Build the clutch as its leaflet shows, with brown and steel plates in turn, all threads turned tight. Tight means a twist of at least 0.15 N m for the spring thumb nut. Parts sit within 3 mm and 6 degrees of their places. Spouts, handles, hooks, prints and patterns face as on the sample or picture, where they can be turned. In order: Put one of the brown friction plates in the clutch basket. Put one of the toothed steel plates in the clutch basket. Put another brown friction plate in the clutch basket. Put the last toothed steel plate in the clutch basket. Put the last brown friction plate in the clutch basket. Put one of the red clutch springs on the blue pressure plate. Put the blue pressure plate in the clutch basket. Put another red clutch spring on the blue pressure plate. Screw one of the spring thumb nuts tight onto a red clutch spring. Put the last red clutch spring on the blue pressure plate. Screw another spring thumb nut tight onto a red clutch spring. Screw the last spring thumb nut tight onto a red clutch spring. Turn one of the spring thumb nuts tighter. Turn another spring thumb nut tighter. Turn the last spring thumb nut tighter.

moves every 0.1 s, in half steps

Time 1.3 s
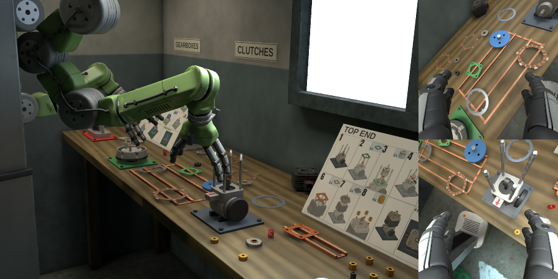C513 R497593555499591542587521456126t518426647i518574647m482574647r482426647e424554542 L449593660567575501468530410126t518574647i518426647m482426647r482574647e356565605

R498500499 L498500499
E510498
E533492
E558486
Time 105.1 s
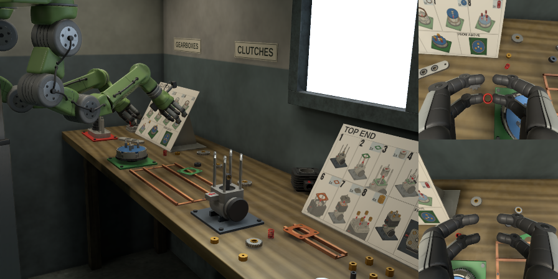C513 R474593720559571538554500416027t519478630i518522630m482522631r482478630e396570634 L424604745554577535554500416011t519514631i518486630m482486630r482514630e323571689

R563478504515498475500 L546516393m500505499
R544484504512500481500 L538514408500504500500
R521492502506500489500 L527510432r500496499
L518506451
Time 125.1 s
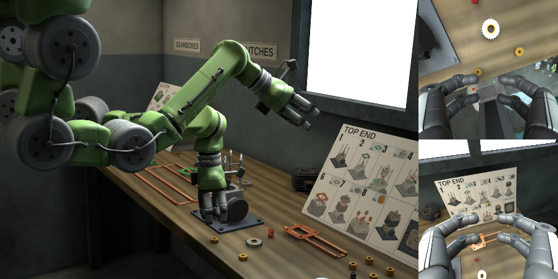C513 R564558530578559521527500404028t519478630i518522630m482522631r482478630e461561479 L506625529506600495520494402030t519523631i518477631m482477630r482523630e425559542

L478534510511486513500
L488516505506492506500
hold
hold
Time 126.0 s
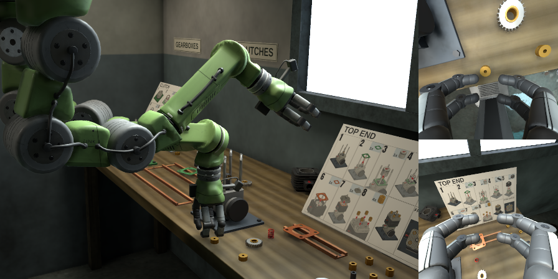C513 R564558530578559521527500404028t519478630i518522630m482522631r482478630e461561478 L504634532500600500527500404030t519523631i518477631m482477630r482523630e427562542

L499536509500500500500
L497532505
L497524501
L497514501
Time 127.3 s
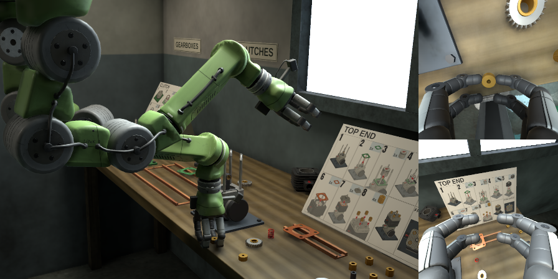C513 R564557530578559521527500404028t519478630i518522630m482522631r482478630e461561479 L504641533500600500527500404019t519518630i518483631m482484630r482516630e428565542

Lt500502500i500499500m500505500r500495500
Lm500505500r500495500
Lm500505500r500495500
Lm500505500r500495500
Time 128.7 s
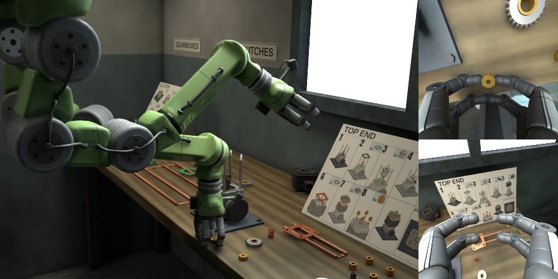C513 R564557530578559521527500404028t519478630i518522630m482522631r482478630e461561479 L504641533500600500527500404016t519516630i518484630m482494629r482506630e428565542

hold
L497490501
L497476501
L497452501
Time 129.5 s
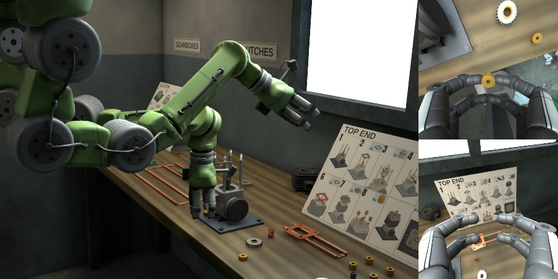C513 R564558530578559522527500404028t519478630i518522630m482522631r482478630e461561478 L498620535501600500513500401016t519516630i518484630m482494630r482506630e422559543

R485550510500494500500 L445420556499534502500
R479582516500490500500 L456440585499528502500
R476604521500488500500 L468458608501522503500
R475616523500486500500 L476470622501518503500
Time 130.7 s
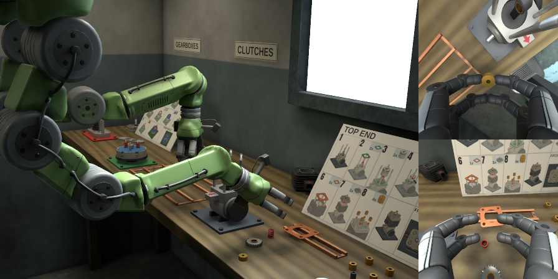C513 R550619542571558541550500413028t519478630i518522630m482522631r482478630e446582468 L489605592499600499479499402016t519516630i518484630m482494630r482506630e419555561

R489540507
R494518503
hold
hold
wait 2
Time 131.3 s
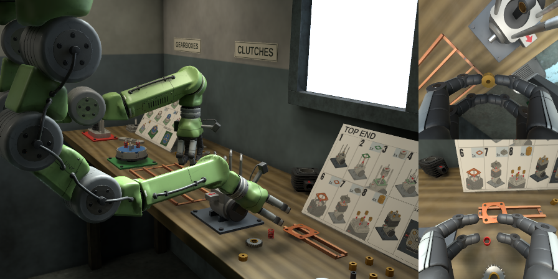C513 R549622543571557542551500414028t519478630i518522630m482522631r482478630e445583468 L489605592500600500479500402016t519516630i518484630m482494630r482506630e419555561

hold
hold
hold
L498498496
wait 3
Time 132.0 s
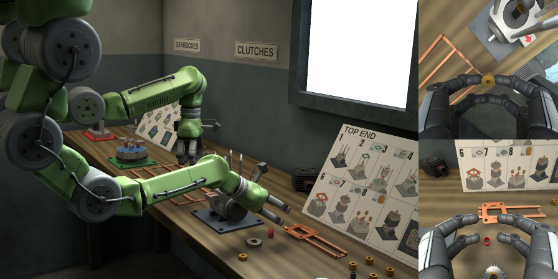C513 R549622543571557542551500414028t519478630i518522630m482522631r482478630e445583468 L489605592500600500479500402016t519516630i518484630m482494630r482506630e419555561

R498520503
R500538507
R499542506502498501500
R499534502
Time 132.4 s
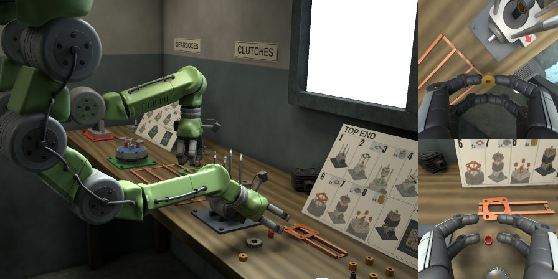C513 R549629544570558542551501414028t519478630i518522630m482522631r482478630e446584469 L489605592500600500479500402016t519516630i518484630m482494630r482506630e419555561

R498530499
R498522499
R498514499
R498504499
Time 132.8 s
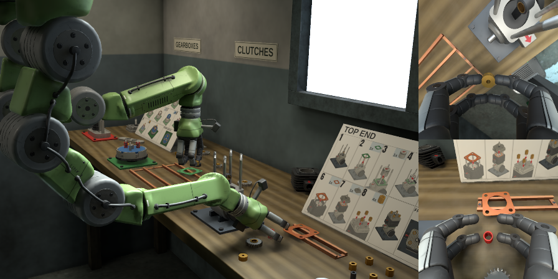C513 R550634544570557543552501414028t519478630i518522630m482522631r482478630e447585469 L489605592500600500479500402016t519516630i518484630m482494630r482506630e419555561

hold
hold
Rt500505500i500496500m500495500r500505500
hold
Rt500505500i500496500m500495500
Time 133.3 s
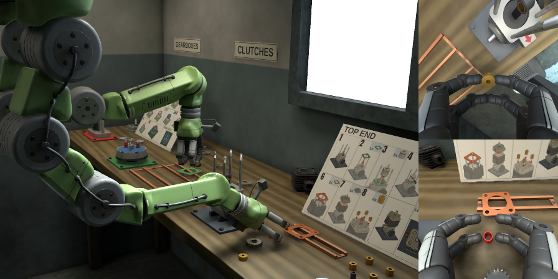C513 R550634544570557543552501414020t519483630i518519630m482518631r482482630e447585469 L489605592500600500479500402016t519516630i518484630m482494630r482506630e419555561

Ri500496500m500495500r500505500
Rt500502500i500496500
Rt500499500i500499500m500499500r500501500
Rt500500499i500498499m500497498r500502499
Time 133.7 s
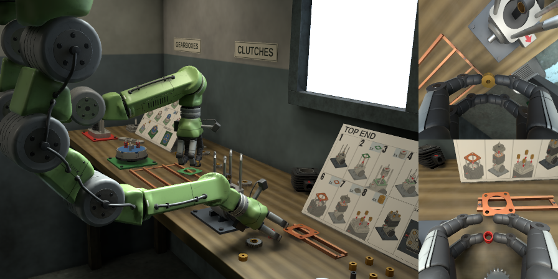C513 R550634544570557543552501414016t519484630i518515630m482515631r482484630e447585469 L489605592500600500479500402016t519516630i518484630m482494630r482506630e419555561

Rt500502498i500496497m500494496r500505497
Ri500495498m500494497 Li500516492
Rt500503499i500495498m500494497r500506497
Ri500497500m500494498r500506498
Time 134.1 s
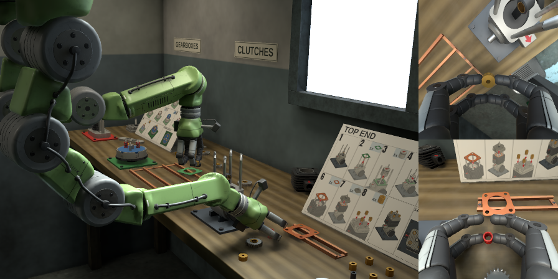C513 R550634544570557543552501414008t519487629i518510628m482514629r482485629e447585469 L489605592500600500479500402015t519516630i518484630m482494630r482506630e419555561

hold
hold
Rt500499502i500504503m500501501r500501501
hold
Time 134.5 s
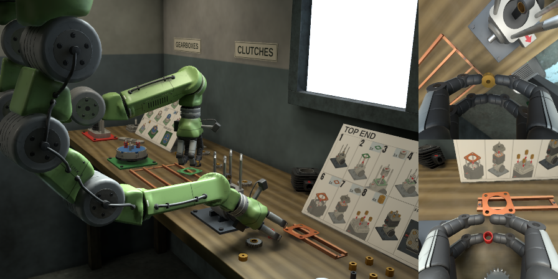C513 R550634544570557543552501414009t519487630i518511629m482514631r482485631e447585469 L489605592500600500479500402015t519516630i518484630m482494630r482506630e419555561

Ri500504502r500501501
hold
R498492499m500499500r500502500
R498482499
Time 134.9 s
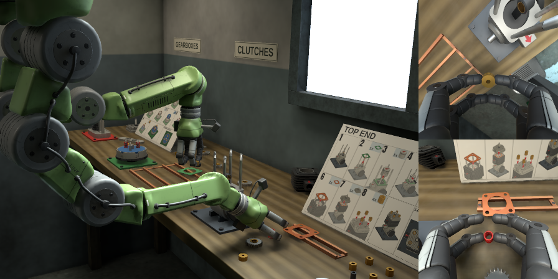C513 R550633544570557543552501414012t519486630i518514631m482515631r482485632e447585469 L489605592500600500479500402015t519516630i518484630m482494630r482506630e419555561

R498460499500502500500m500498500r500502499
R497434498
R494406494499512502500m500497499
R489384487497526505500r500502499
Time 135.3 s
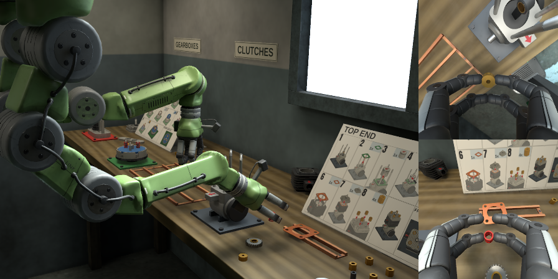C513 R549618543572558538547501412012t519486631i518514631m482515632r482485631e446583468 L489605592500600500479500402015t519516630i518484630m482494630r482506630e419555561

R485370482497540505500
R483368486497546505500m500497498r500502498
R487374502497546501500
R492382526498544499500
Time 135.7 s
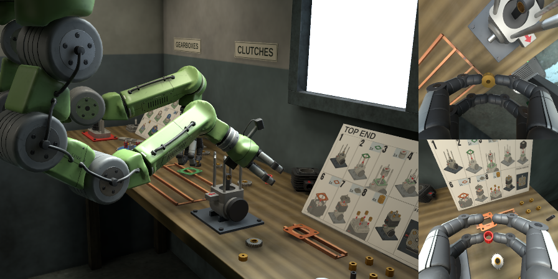C513 R546592541579560515518500402012t519486630i518514631m482515631r482485631e448576474 L489605591500600500479500402015t519516630i518484630m482494630r482506630e419555561

R495394541499540497500
R496408544500534496500r500503499
R495428536500526496500
R496448528500518496500m500497498
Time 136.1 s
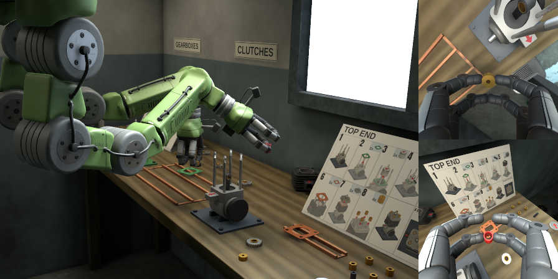C513 R546575549581558497496500400012t519486630i518514631m482515631r482485630e455567489 L489605592500600500479500402015t519516630i518484630m482494630r482506630e419555561

R497468517499512497500
R497486505
R498496499
hold
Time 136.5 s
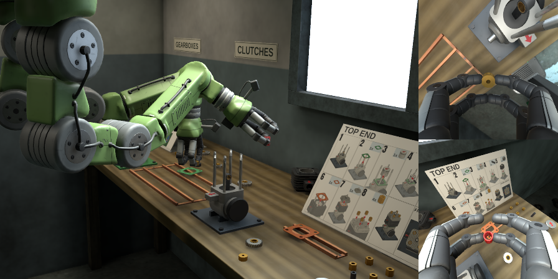C513 R546572551582557494492500400012t519486630i518514631m482514630r482485631e457564493 L489605592500600500479500402015t519516630i518484630m482494630r482506630e419555561

Rr500504499 L498500499
Rm500497499
hold
R499500497
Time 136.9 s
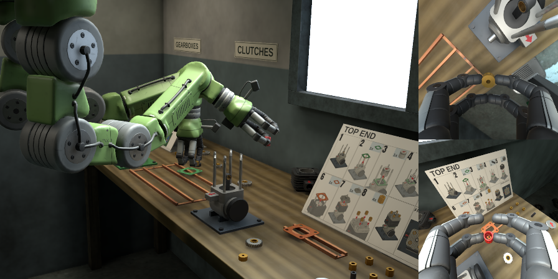C513 R546572551582557494492500400012t519486630i518514631m482515631r482486631e457564493 L489605592500600500479500402015t519516630i518484630m482494630r482506630e419555561

hold
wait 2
Rm500496498 B500502501
Rr500504498 B501509505
L498498499 B503519511
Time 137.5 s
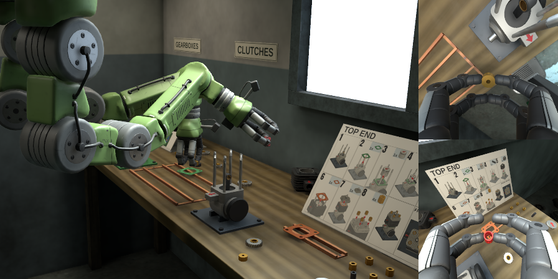C513 R546573552582558494493500400012t519486630i518514631m482515631r482486631e456564495 L488605593500600500480500402015t519516630i518484630m482494630r482506630e418555562

B504530517
B505539522
B506548526
B507554530
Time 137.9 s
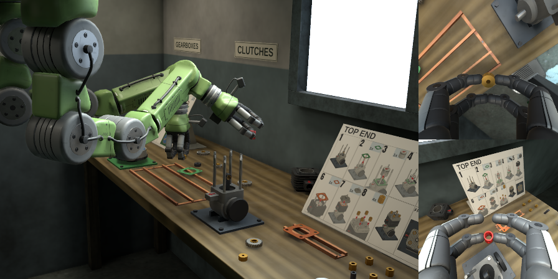C513 R536573575582558499499500400012t519486630i518514631m482515631r482486631e450564512 L476605612500600500486500401015t519516630i518484630m482494630r482506630e408555577

B507560533
Rm500495498 B507563536
B507565537
B507564537
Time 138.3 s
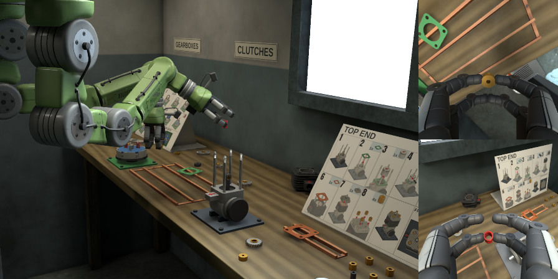C513 R516573612581558507509500400012t519486630i518514631m482514631r482486631e438564541 L453605644500600500496500400015t519516630i518484630m482494630r482506630e389555602

B507563535
B507560533
B506555531
Rr500504498 Lt500491496i501516491 B506549528
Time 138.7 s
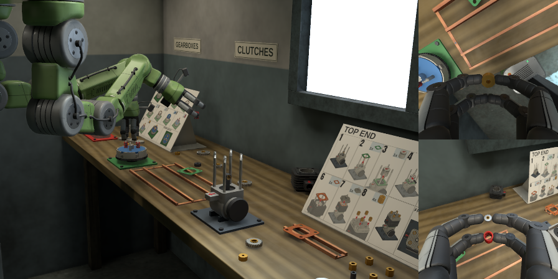C513 R493573647581557515519500402012t519486630i518514631m482514631r482486631e422564568 L427605672500600500505500400015t519516630i518484630m482494630r482506630e368555623

R501498493 B505540523
Rm500495499 B504531518
B503522512
B502512506
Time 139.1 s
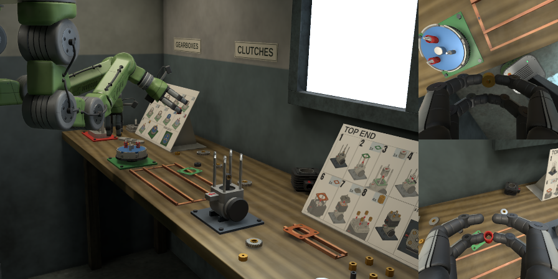C513 R479573665580557519524500403012t519486631i518514631m482514631r482486631e413564582 L412605686500600500511500401016t519516631i518484630m482494630r482506630e356555635

Rm500495498
hold
Rm500495497
hold
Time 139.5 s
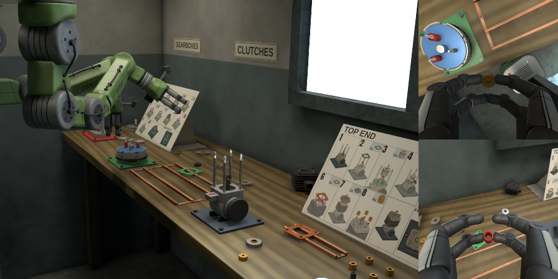C513 R479573665579558520524500403012t519486631i518514631m482514631r482486631e412564583 L412605686500600500511500401016t519516631i518484630m482494630r482506630e355555635

hold
hold
Rm500496497
hold
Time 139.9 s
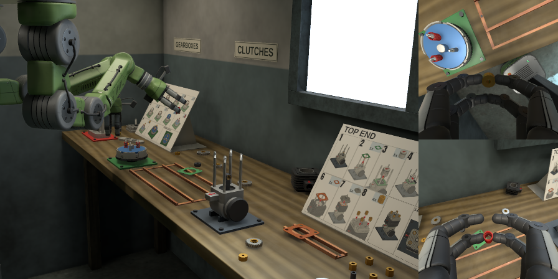C513 R478573666579557520524500403012t519486631i518514631m482514631r482485631e412564583 L411605687500600500511500401016t519516631i518484630m482494630r482506630e355555635

hold
Rr500505497
hold
hold
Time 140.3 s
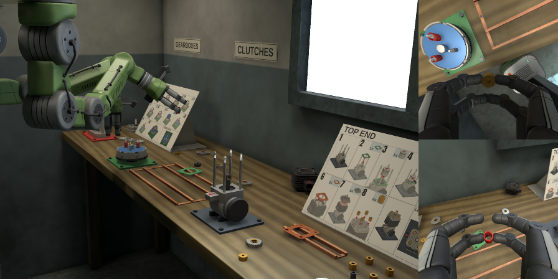C513 R479573666579557520524500403012t519486631i518514631m482514630r482486630e412564583 L411605687500600500511500401016t519516631i518484630m482494630r482506630e355555635

hold
Rr500504498
R493502504499496501500 L493498504
R473514518498488504500m500495498e500498503 L472498517e493514507
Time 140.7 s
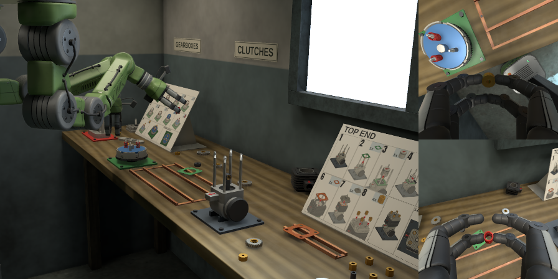C513 R478573666579558520525500403012t519486631i518514631m482514630r482486630e412564583 L411605687500600500511500401016t519516631i518484630m482494630r482506630e355555636

R451528538497476508500e496498501 L448498535e482518510
R429544556494464511500e494498500 L423500552500502500500e475516514
R415548570494454511500r500504499 L409498566
R408556574495450510500m500495499 L401498570
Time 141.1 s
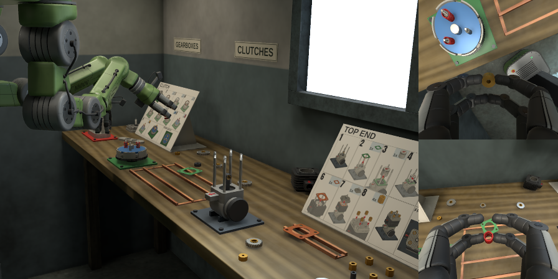C513 R465581678569564535546498411012t519486631i518514631m482514630r482486630e410564583 L397605697500600500510500401016t519516631i518484630m482494630r482506630e350558638

R408558577500448508500 L406498566
R409558576504448504500 L419496556501502501500
R411556574507448502500r500505498 L437496546
R411556572507448499500m500496498 L453498531
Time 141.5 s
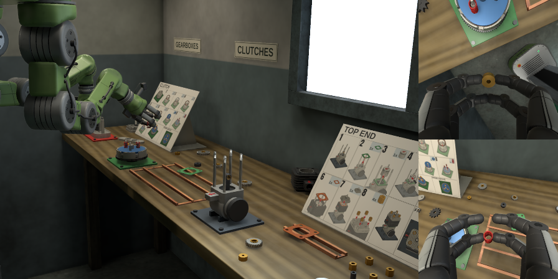C513 R446593695550566556575500433012t519486631i518514631m482514631r482485631e407569584 L380605710500600500509500400016t519516631i518484630m482494630r482506630e345558643

R415554570510452496500 L468498521
R424550562512458495500 L484498509
R436540552512464495500m500496497
R454528536509472495500
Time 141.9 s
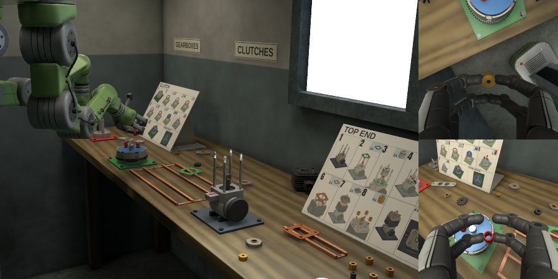C513 R430603709533560572591500458012t519486631i518514631m482514631r482486631e405572586 L376605713500600500509500400016t519516631i518484630m482494630r482506630e344558644

R469518522507482496500 Lt500490495i501515492
R484510509504490499500 Li501515492
Rr500505498 Li501515492
Li501515492
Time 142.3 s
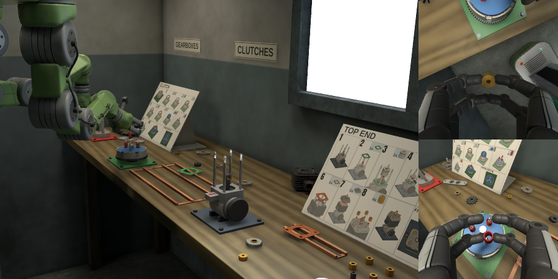C513 R425606712528558577594500466012t519486631i518514631m482514630r482486631e405573587 L376605713500600500509500400015t519516631i518484630m482494630r482506630e344558644

Li501515492
Li501515492
Li501515492
Li501515492
Li501515492
Li501515492
Li501515492
Rm500495498 Li501515492
R500496497 L502496496i501515492
Li501515492
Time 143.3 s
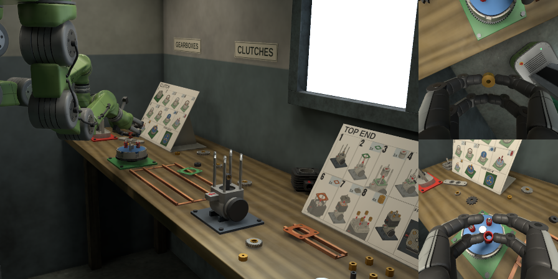C513 R425606712528558577594500466012t519486631i518514631m482514630r482486631e405573586 L376605713500600500509500400015t519516631i518484630m482494630r482506630e344558644

Li501515492
Li502515492
R500500497 Li502515492
R499510501 Li502515492
R497526508500496500500 Li502515492
R495534510 Li502515492
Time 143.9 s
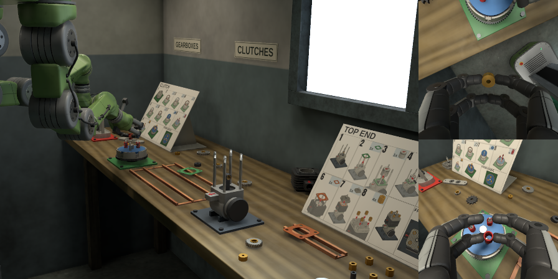C513 R425608713527558577594500467012t519486631i518514631m482514630r482486631e405574587 L376605713500600500509500400015t519516631i518484630m482494630r482506630e344558644

R497534503 Li502515492
R499528499 Li502515492
R500526497r500505497 Li502515492
R502526496 Li502515492
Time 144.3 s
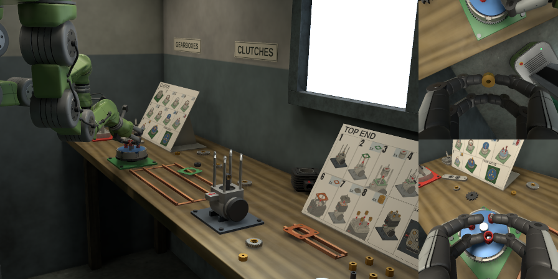C513 R424615714526558577595500468012t519486631i518514631m482514630r482486631e405575588 L376605713500600500509500400015t519516631i518484630m482494630r482506630e344558644

R500524497m500495499 Li502515492
R500520497r500505498 Li502515492
Li502515492
Li502515492
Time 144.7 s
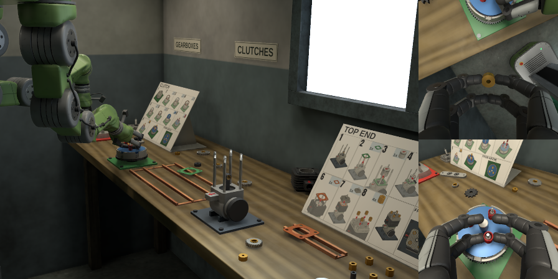C513 R424619714526558577595500468012t519486631i518514631m482514631r482486630e405576588 L376605713500600500509500400015t519516631i518484630m482494630r482506630e344558644

Li502515492
Rt500499500i500501500m500497497r500504498 Li502515492
Rt500493500i500507500m500503498r500498499 Li502515492
Rt500491500i500509500m500507498r500494499 Li502515492
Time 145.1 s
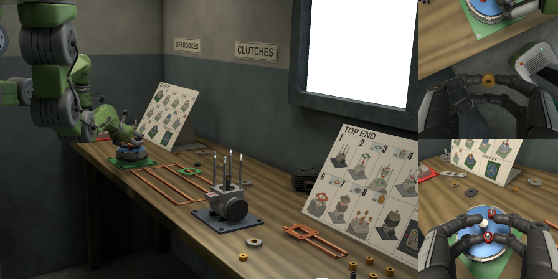C513 R424619714526558577595500468019t519482631i518517631m482515630r482485630e405576588 L376605713500600500509500400015t519516631i518484630m482494630r482506630e344558644

Rm500508499r500492499 Li502515492
Rr500493500 Li502515492
Rm500504501r500496501 Li502515492
Li502515492
Li502515492
Li502515492
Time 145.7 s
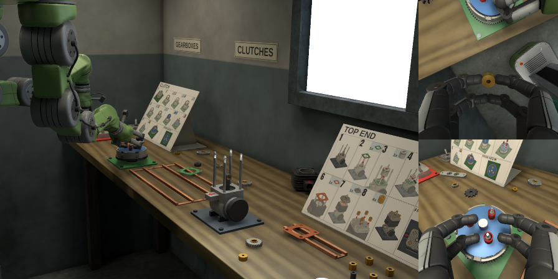C513 R425619714526558577595500468030t519477631i518523631m482523630r482477630e405576588 L376605713500600500509500400015t519516631i518484630m482494630r482506630e344558644

Li502515492
Li502515492
Li502515492
Li502515492
Li502515492
R500484497 Li502515492
R500466497 Li502515492
R506438492 Li502515492
R512414487501500501500 Li502515492
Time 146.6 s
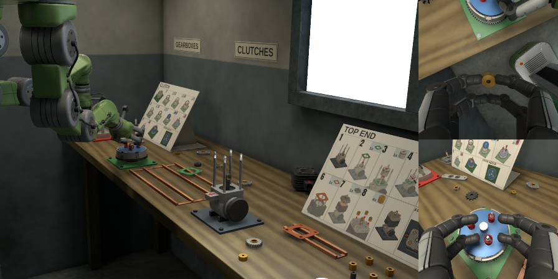C513 R425613714526558577595500468030t519477631i518523631m482523630r482477630e405575588 L376605713500600500509500400015t519516631i518484630m482494630r482506630e344558644

R526394475 L523502501i502515492
R539388463501502501500 L555508507501500499500i502515492
R551390452501504504500 L591516515501498499500i502515492
R555398445500506508500 L616520519i502515492
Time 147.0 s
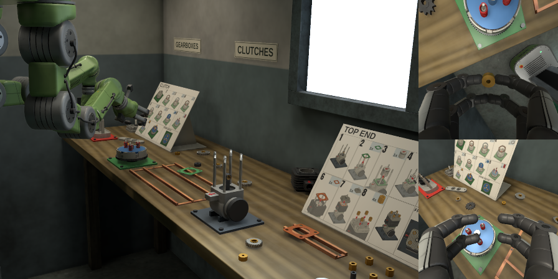C513 R432591707526557578594502467030t519477631i518523631m482523630r482477630e407571583 L386607715500600500510500400015t519516631i518484630m482494630r482506630e349558648

R560412438499510514500 L619520519i502515492
R563428430500514521500 L607516517501498499500i502515492
R568450417498520528500 L583512512i502515492
R573466405497526535500 L560506508i502515492
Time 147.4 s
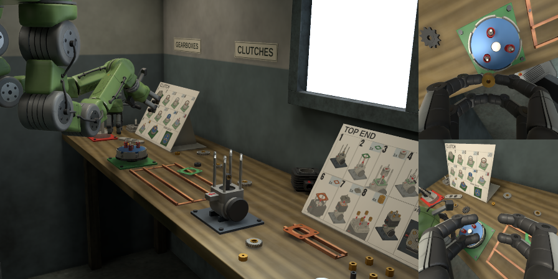C513 R445576693525561575590515458030t519477631i518523631m482523630r482477630e411568576 L408611719499600499511499401015t519516631i518484630m482494630r482506630e362554657

R578478398495530539500 L535504503i502515492
R581486395495534539500 Li503515492
R581492395493536541500 Li503515492
R582494394493538541500 Li503515492
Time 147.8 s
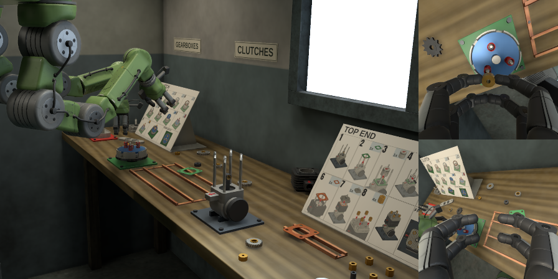C513 R461573672522569568571536440030t519477631i518523631m482523630r482477630e415566569 L412612720500600500511500401015t519516631i518484630m482494630r482506630e365553658

R582492394493540541500 Lt499490494i503515492
R582492394492540539500 Li503515492
R582492394492540536500 Li503515492
R582494394492542536500 Li503515492
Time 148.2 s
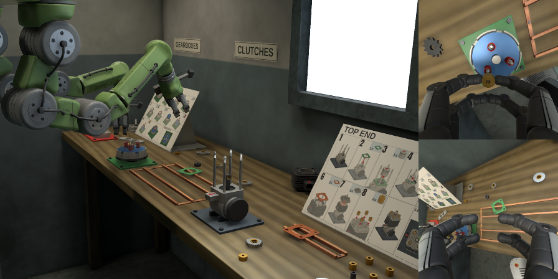C513 R477571651520578560540549423030t519477631i518523631m482523630r482477630e420563565 L412612720500600500511500401016t518516630i518484630m482494630r482506630e365553658

R582494394491544535500 Lt501490495i503515492
R582492394490544533500 Li502515492
R582492394491544532500 Li502515492
R584492393490546531500 Li502515492
